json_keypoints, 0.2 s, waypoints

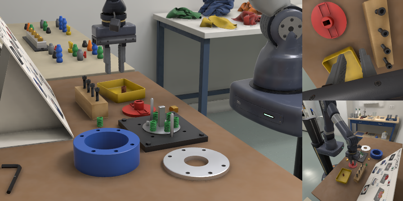R 458 -228 972, -1 -1 -100, 99 -13 -1, 28. Base. Camera 1043 947 1329, -48 -81 -33, -86 51 0
{"arm": {"points": [459.2, -227.0, 1091.9, 434.7, -224.8, 972.0, 482.0, -231.0, 971.7]}, "base": [0.0, 0.0, 0.000]}

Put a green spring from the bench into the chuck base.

{"arm": {"points": [492.8, -187.1, 1091.8, 466.9, -184.5, 972.0, 517.1, -191.1, 971.7]}, "base": [0.0, -0.1, 0.000]}
